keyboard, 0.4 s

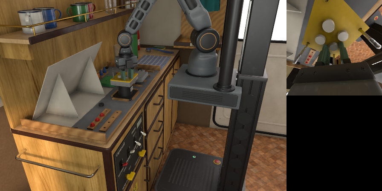R -90 411 1071, 0 100 0, 89 0 45, 29. Base. Camera 1341, -1 44 90, 100 2 0

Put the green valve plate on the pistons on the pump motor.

> r15
